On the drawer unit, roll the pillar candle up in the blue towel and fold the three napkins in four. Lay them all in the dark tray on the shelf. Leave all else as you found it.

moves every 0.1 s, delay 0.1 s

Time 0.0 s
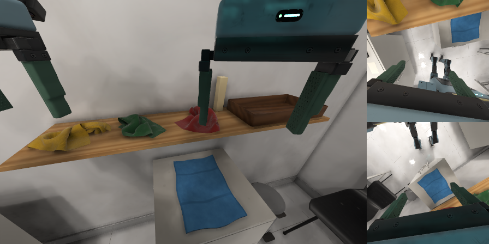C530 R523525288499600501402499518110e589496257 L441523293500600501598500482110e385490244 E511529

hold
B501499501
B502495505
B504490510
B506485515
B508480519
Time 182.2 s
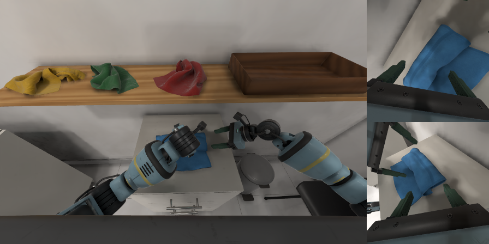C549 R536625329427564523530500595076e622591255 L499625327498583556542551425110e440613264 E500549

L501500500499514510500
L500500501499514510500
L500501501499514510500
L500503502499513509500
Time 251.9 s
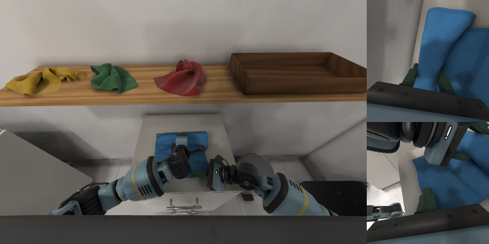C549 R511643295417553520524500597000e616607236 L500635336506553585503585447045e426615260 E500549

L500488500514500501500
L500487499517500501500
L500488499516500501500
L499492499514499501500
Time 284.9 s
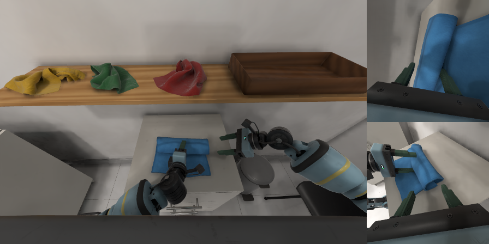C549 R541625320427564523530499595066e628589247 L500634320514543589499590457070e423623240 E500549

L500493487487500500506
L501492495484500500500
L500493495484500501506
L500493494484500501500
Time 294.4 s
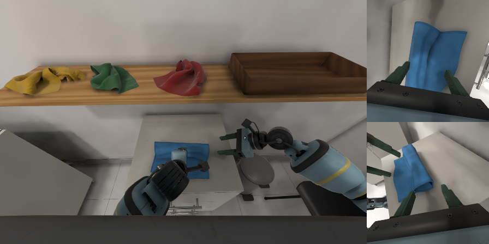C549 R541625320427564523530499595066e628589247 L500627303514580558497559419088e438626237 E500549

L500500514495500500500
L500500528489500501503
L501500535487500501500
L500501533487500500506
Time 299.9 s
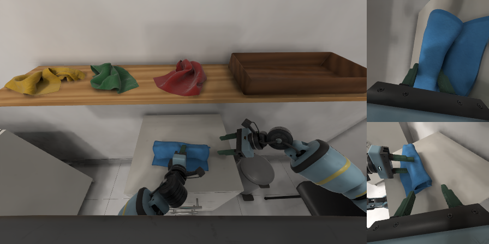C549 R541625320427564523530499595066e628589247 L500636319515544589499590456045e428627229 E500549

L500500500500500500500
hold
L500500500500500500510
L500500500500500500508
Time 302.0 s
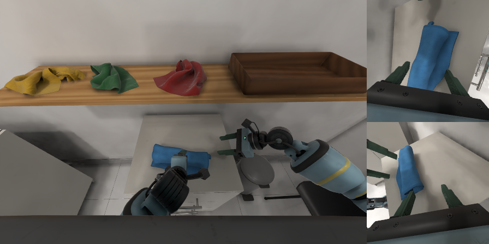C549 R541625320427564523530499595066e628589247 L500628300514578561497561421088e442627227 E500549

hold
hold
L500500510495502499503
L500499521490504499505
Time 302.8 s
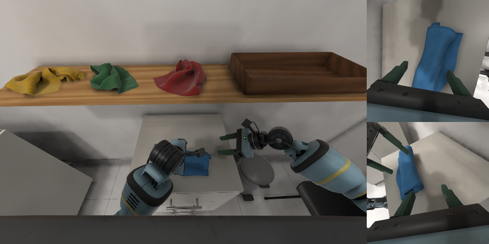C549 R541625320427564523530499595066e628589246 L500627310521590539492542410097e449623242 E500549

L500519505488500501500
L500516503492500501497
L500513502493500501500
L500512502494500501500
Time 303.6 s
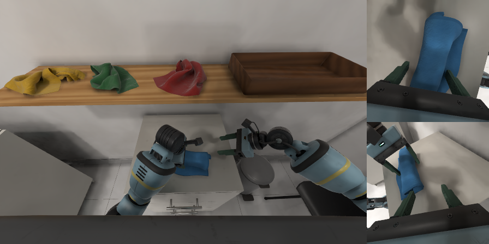C549 R541625320427564523530499595066e628589247 L500637313519596519491521403091e452621246 E500549

L500500498500500500495
L500500497499500500500
L500500497
L500500497498500501495
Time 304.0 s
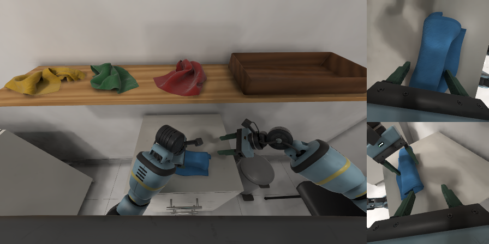C549 R541625320427564523530499595066e628589247 L500637312519596518491520402086e452621246 E500549

L500501496
L500500497499500500495
L500500498
L500500499499500500495
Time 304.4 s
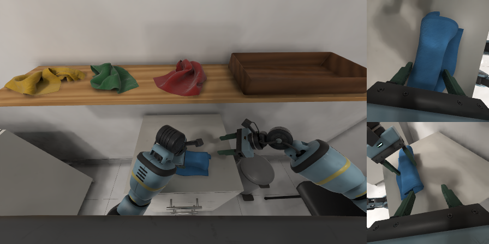C549 R541625320427564523530499595066e628589247 L500637311519597516491518402076e453621246 E500549

hold
L500500500500500500495
hold
L500500500500500500495
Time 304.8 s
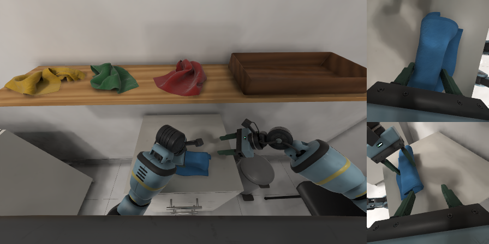C549 R541625320427564523530499595066e628589247 L500637310519597516491518402066e453621246 E500549

hold
L500501500500500500495
hold
L500500499500500500495
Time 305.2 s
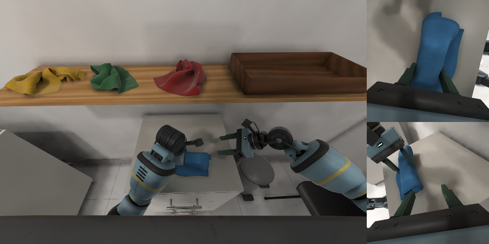C549 R541625320427564523530499595066e628589247 L500637311519597516491518402057e453621246 E500549

hold
L500501500500500500495
hold
L500501500500500500495
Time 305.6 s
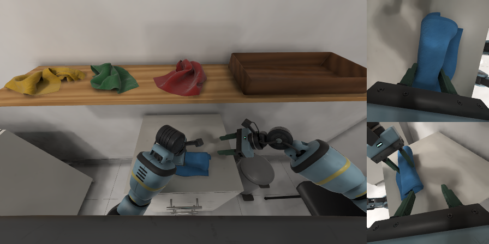C549 R541625320427564523530499595066e628589247 L500637311519597516491518402051e453621246 E500549

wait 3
L500501500500500500495
hold
L500501500500500500504
hold
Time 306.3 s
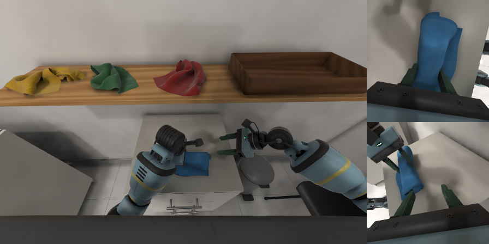C549 R541625320427564523530499595066e628589247 L500637310519597516490518402049e453621246 E500549

hold
L500500502506499499500
L500497503513499499500
L500497503516500499500
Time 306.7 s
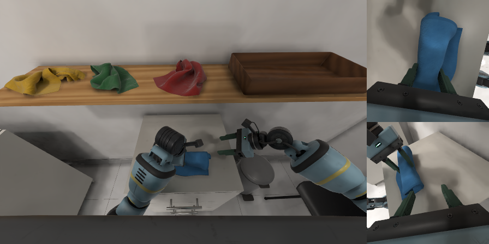C549 R541625320427564523530499595066e628589247 L500637311519596521491523403049e452622245 E500549

L500497503516500498500e487508481
L500498502516500498500
L500498502516500498500
L500499501516500498500
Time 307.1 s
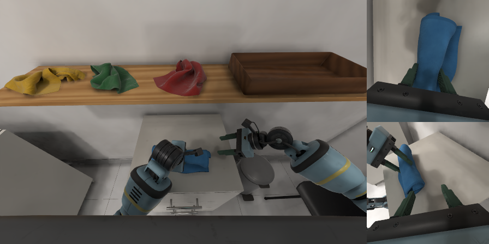C549 R541625320427564523530499595066e628589247 L500636312521586546492548413048e445626236 E500549

L500499501516500498500
L500499501516500499500
L500499502516500499500
L500499502516500498500
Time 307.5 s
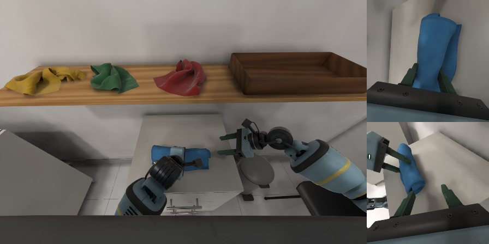C549 R541625320427564523530499595066e628589247 L500635312523573565493567426048e438628228 E500549

L500500501516500498500
L500500501516500498500
L500501501516500498500
L500501501516500498500
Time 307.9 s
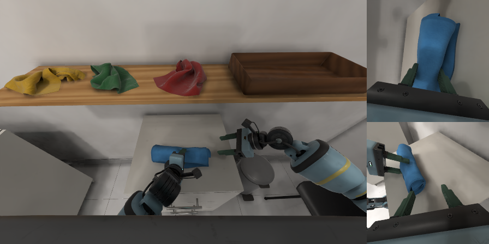C549 R541625320427564523530499595066e628589247 L500635313524557578495581442048e433628222 E500549

L500501501514501499500
L500501500509501499500
hold
hold
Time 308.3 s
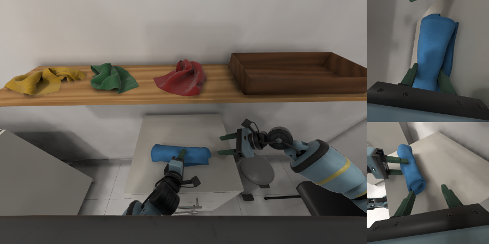C549 R541625320427564523530499595066e628589247 L500636313526543587496590457048e430628215 E500549

hold
L500500501500500500510
L500499501500500500506
L500500500
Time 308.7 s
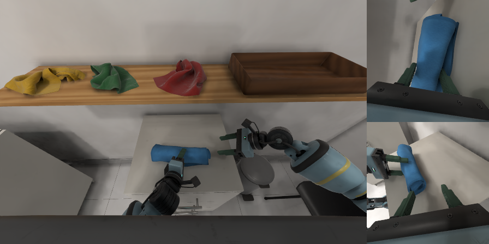C549 R541625320427564523530499595066e628589247 L500636313526543587496590457058e430628215 E500549

hold
hold
hold
L500499495500500500503
L500499486
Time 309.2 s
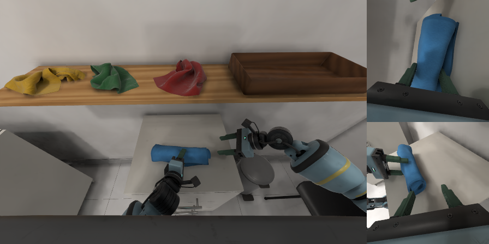C549 R541625320427564523530499595066e628589247 L500636313526543587496590457055e430628215 E500549

L500497475500500500509
L500495465
L500494468496500500506
L500493483490499501500
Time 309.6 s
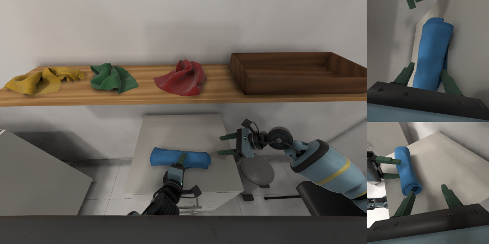C549 R541625320427564523530499595066e628589246 L500634303526543587496590457067e429627207 E500549

L500493494485499502505
L501493497484500502500
L501493496484501502505
L500493496484500502500
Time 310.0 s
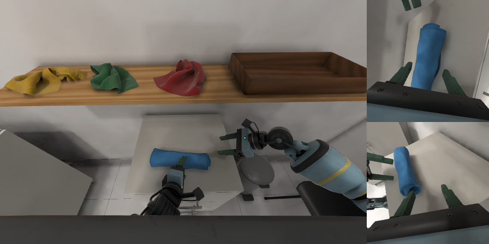C549 R541625320427564523530499595066e628589246 L500631298524559577495580441077e433628208 E500549

L500493496484500502506
L500492496483500502500
L500494496487500501500
L500497498494500500500
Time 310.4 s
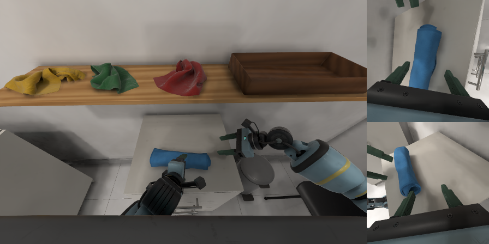C549 R541625320427564523530499595066e628589247 L500628296523576560493563423088e443628216 E500549

hold
hold
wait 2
L501499501
L502497502501500499500
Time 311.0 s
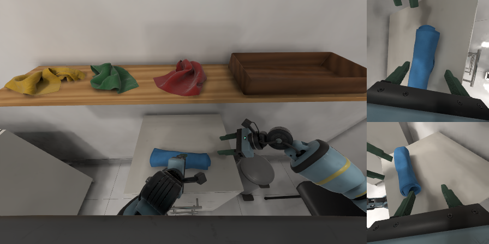C549 R541625320427564523530499595066e628589247 L500627295523579556493559420088e446628218 E500549

L504494504501501497500e497500509
L505491506501501496500e493500515
L506489507502501495500e493499518
L508486508502501494500e492498520
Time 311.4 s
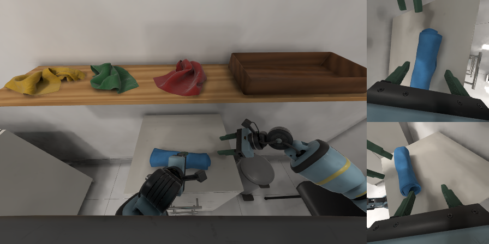C549 R541625320427564523530499595066e628589247 L502624298527577557495561421088e444628223 E500549

L509484509502502494500e491497524
L510481509502502493500e490496527
L510480509501502492500e488495530
L510478509501503492500e487492533
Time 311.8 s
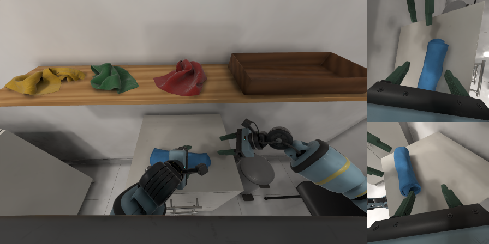C549 R541625320427564523530499595066e628589247 L506618301534573559498563422088e441627231 E500549

L510476508501503492500e486490535
L509475507500503492500e484487537
L508475506499504492500e484484539
L507474505498504493500e483481539
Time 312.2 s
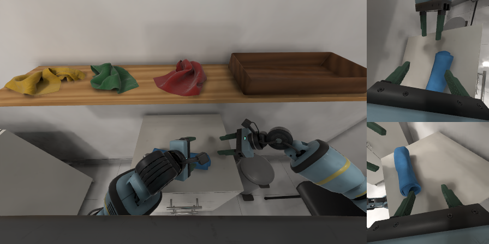C549 R541625320427564523530499595066e628589247 L510608305545568558503564423088e435623246 E500549

L505474503497504494500e482477540
L503473502497503494500e481473540
L501475500496503495500e481470538
L499475499495502496500e481466536
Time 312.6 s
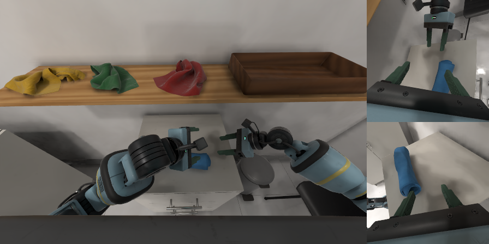C549 R541625320427564523530499595066e628589247 L512596306554565554505561421088e427613263 E500549

L497474498494501497500e481462534
L495475496493501498500e480459532
L492476495493500499500e480457529
L490477495493498500500e480456525
